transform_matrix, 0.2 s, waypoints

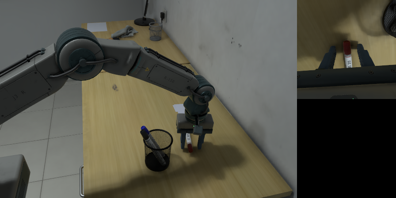R 140 -656 25, 0 0 -100, 24 97 0, 46. Camera -409 -375 634, 80 -19 -57, -23 -97 1
matrix: -0.971 0.239 0.000 0.140 0.239 0.971 0.003 -0.656 0.001 0.003 -1.000 0.025; gripper: 0.046

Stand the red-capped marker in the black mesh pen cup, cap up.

matrix: -0.971 0.239 0.000 0.140 0.239 0.971 0.002 -0.655 0.000 0.002 -1.000 0.017
